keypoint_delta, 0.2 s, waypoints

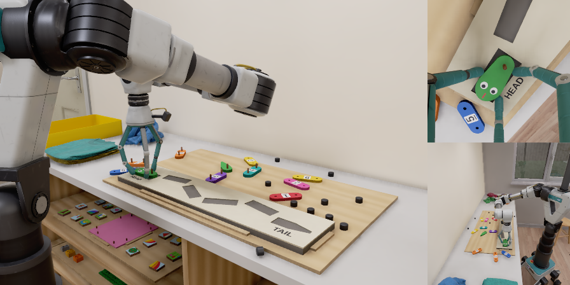R -219 372 1052, 0 100 0, -63 0 -77, 54, tips 0 -35 199, 28 16 199, -29 17 199. Base. Camera 409, -1 26 96, 100 2 0

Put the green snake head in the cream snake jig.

R500494500510500511491500488t500490500i510506500m491505500 B500500500
